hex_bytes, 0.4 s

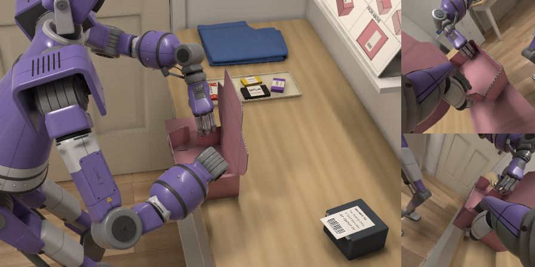R -9 1252 1334, 0 100 0, -21 0 98, 5, tips 15 37 124, 21 57 125, 4 57 124, -13 57 122. L 6 1200 1570, 14 99 2, -23 1 97, 22, tips 15 -28 124, 21 -65 125, 4 -66 125, -12 -67 122. Base. Camera 2023, 0 61 79, 100 0 0

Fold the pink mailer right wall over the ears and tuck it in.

800800800800800800FFF80080080080080080080080080080080080091E83F6B27E08A75FFC17800800800800800800800800800800800800800800800
